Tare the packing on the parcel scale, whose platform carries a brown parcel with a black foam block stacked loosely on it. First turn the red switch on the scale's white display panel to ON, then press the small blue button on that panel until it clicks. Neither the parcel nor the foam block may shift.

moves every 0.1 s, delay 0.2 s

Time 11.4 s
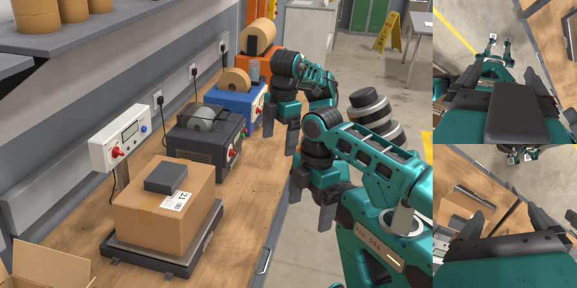C529 R541630483500600500544500410094e577610536 L550640425500600501456499590094e600603374

hold
Re504498498
Re510496495
Re513495494
R496501498497500500460
R487505494491501501460e490507509
R476509491484503501460e475519521
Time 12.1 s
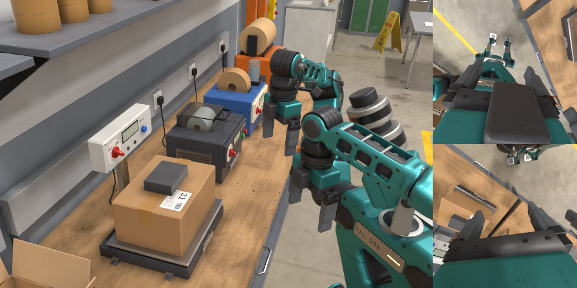C529 R541630482500600500544500410089e580609534 L550640425500600501456499590094e600603374

R467511486476505501500e467529527
R460511483470508500500
R454509482466511500500
R451506483464514499500
R449503486464516498500
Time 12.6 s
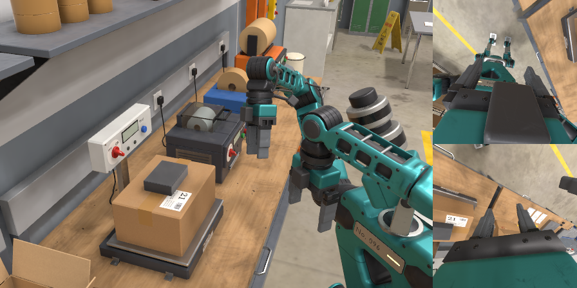C529 R524635475497591460535463414045e568620545 L550640425500600501456499590094e600603374

R448501490465517498500
R448499495466519497500
R450498500468520497500e487548513
R453498504471520496500e492544510
R457498506474520496500e499530507
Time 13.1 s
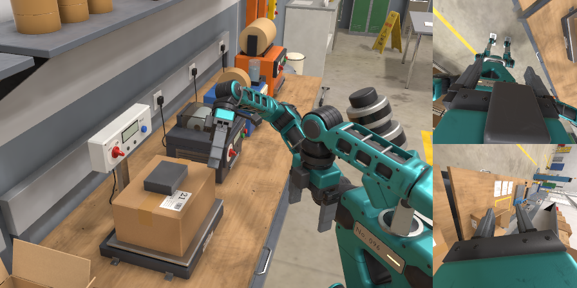C529 R496636470479549415509415448045e556645557 L550640425500600501456499590094e600603374

R454499510474522496500e511508506
R450501517473525495500e515497505
R449505525473527494500e513496504
R450508530473529493500
R453512535474530493500
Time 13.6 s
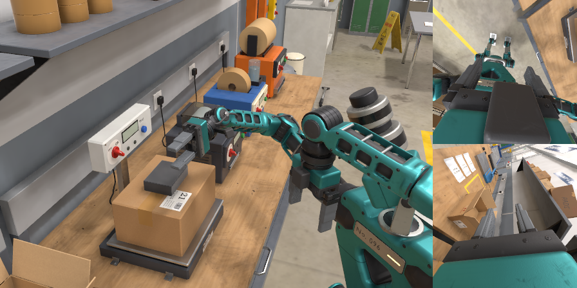C529 R471636476445508417489401498045e557657560 L550640425500600501456499590094e600603374

R457515538476531493500
R462519541478532493500
R467522542480533493500e490467485
R473525544482535493500e484476484
R480528546484535492500
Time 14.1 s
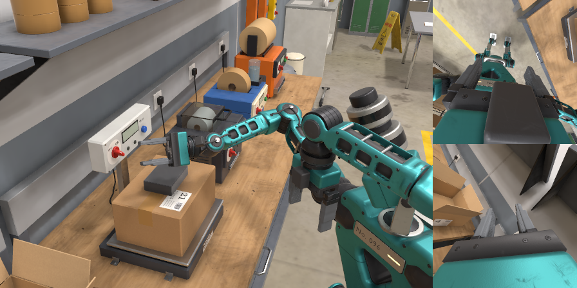C529 R447644495409488461491413549045e559646558 L550640425500600501456499590094e600603374

R488528542488533493500
R495525536491530494500
R499520527493523495500
R501513518496516496500
R501506510498509498500
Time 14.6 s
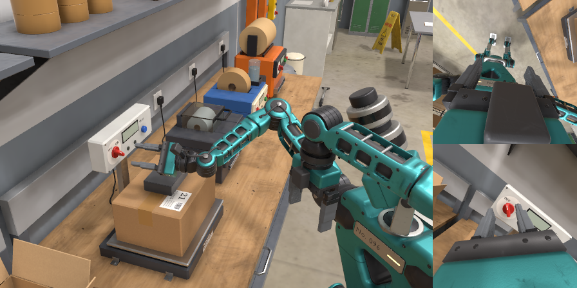C529 R439658517402497522517428567045e549639550 L550640425500600501456499590094e600603374

R501502503
hold
hold
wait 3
R491500502500500500481
R483500503
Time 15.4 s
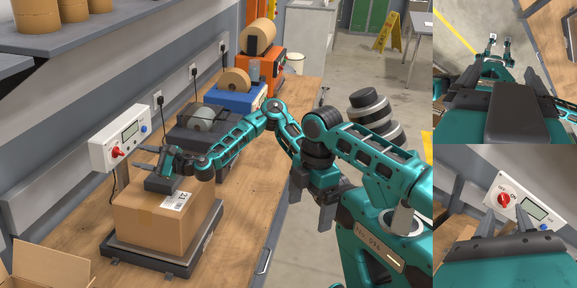C529 R440661521405500532523429567045e546638548 L550640425500600501456499590094e600603374

R478501504
R476500505
R480500505
R485500504
R490500504
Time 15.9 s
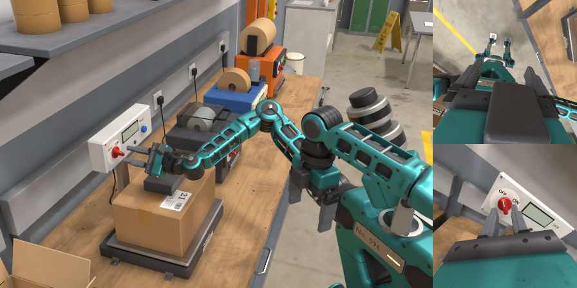C529 R431660523405500533523429567026e541638544 L550640425500600501456499590094e600603374

R493500503500500500474
R496500501
R497500501498500501500
R498500501490500504500
R499501500479500507500
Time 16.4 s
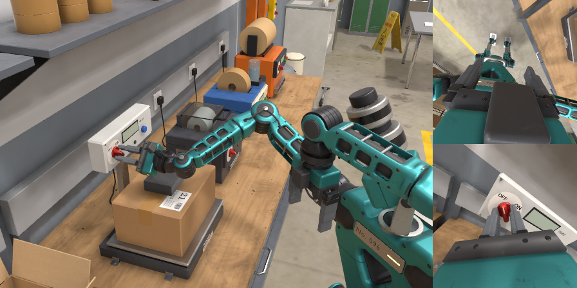C529 R425660524405500533523429567020e538638542 L550640425500600501456499590094e600603374

R499501500466499511500
R499501500457499515500
R499501500452500516500
R499502499450499517500
R499502499450499517500
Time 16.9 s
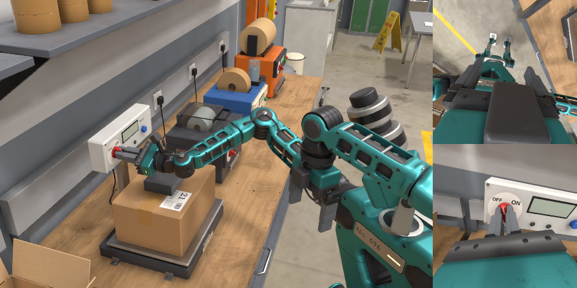C529 R425660525406500533532473591011e538646546 L550640425500600501456499590094e600603374

R499502498453499516500
R499502498462499513500
R499501498473499509500
R499501498485499505500
hold
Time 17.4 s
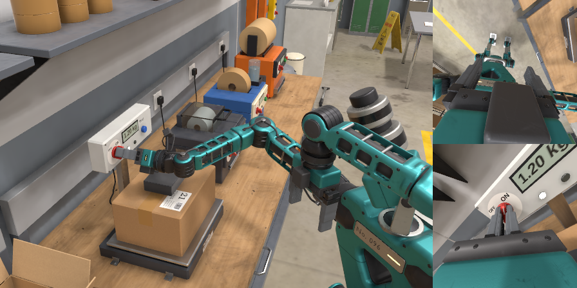C529 R425660525406500533526560575011e537655549 L551640426500600501456499590094e600603374

hold
R499501497500499500515
hold
hold
hold
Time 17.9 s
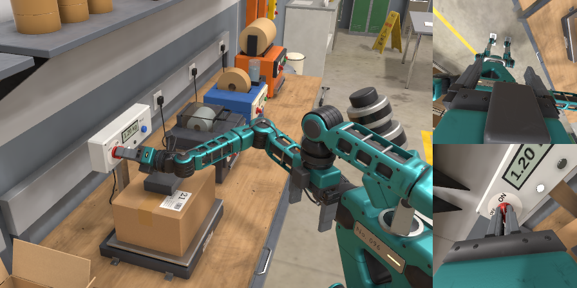C529 R425660525405500533523571567014e537655549 L550640426500600501456499590094e600603374

hold
R506500500
R512500500
R519500504
R524501510500500500474
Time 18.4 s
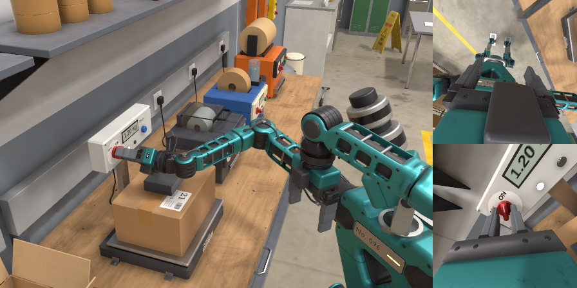C529 R427661524405500532523571567026e538656550 L550640425500600501456499590094e600603374

R528502521
R529501532e531562516
R525501539e530560508
R521502544e529550503
R516501545
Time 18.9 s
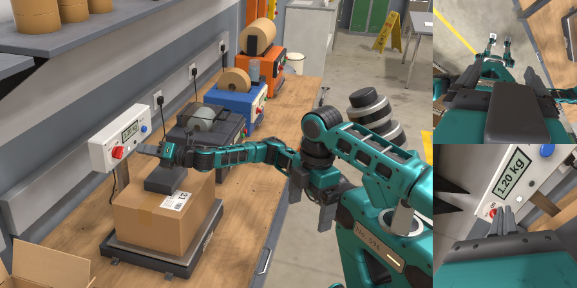C529 R441661535405500532523571567000e549678558 L550640425500600501456499590094e600603374

R511502545
R505501542
R499502537
R492501528
R487500520
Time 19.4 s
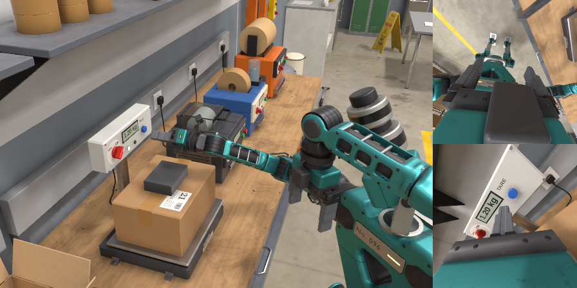C529 R447662559405500532523571567000e562696558 L550640425500600501456499590094e600603373

R485500512
R486500507
R489499504
R491500502
R494500502
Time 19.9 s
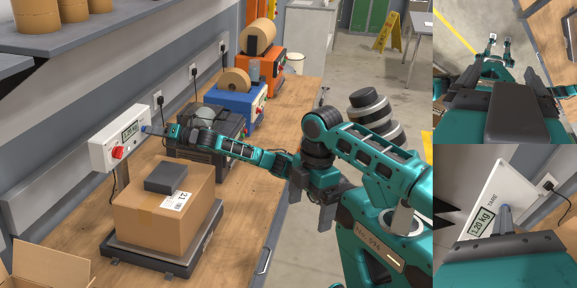C529 R440662567405500532523571567000e559692559 L550640425500600501456499590094e600603374

R496500501
R495500501
hold
hold
R502500499
R511499496500500500540
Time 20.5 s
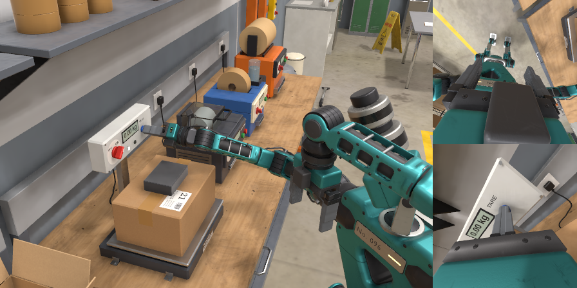C529 R439662568405500532523571567000e558691559 L551640425500600501456499590094e600603374

R525495491500500500540
R536489487500500500540
R540483486500500500540
R539478487500500500540
R531478490500500500540
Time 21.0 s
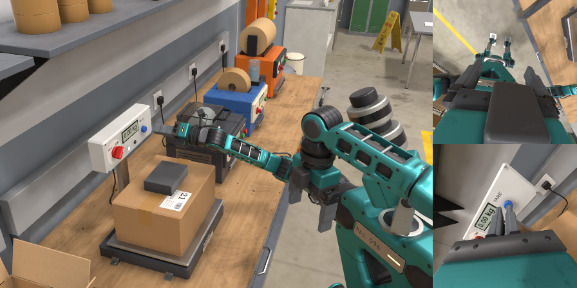C529 R451659563405500533523571567013e563696559 L550640425500600501456499590094e600603374

R521480493500500500540
R511488496500500500540
R503496498500500500540
R500500500500500500540
hold
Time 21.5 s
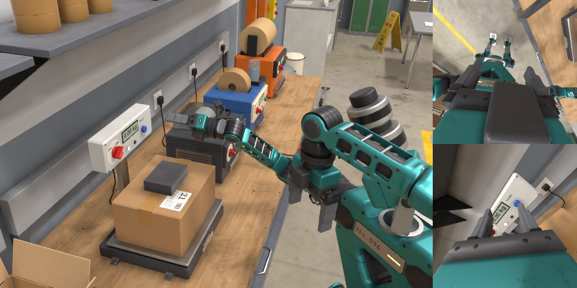C529 R463649559405500532523571567058e567699559 L550640425500600501456499590094e600603374

hold
hold
hold
hold
hold
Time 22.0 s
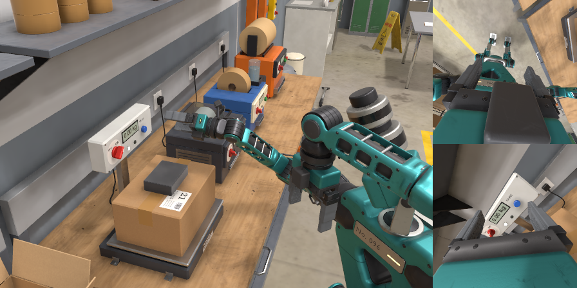C529 R463649559405500532523571567094e567699559 L550640425500600501456499590094e600603374

hold
hold
hold
hold
hold
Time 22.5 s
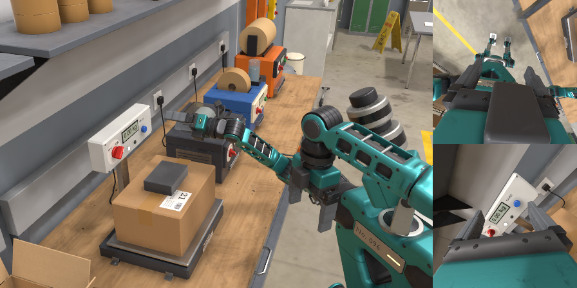C529 R463649559405500532523571567094e567699559 L550640425500600501456499590094e600603374

hold
hold
hold
hold
hold
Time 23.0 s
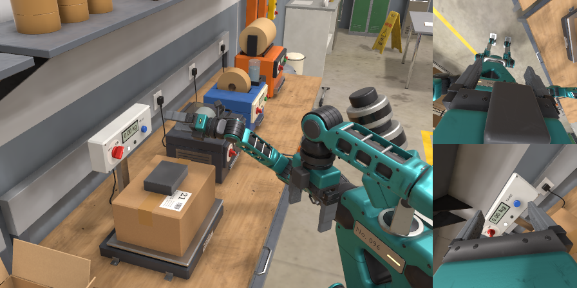C529 R463649559405500532523571567094e567699559 L550640425500600501456499590094e600603374

done
